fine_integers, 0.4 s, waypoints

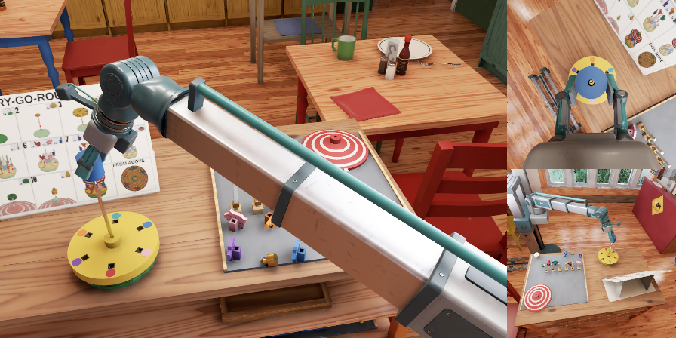R 718 -632 1131, 48 -26 -84, -47 -88 0, 43. Base. Camera 526 73 1649, -13 -77 -63, -98 18 -1
71840,-63170,113130,28017,-6990,8306,4271,0,0,0

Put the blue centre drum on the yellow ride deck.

72013,-63065,112002,28016,-6989,8308,3255,-23,-1,-1
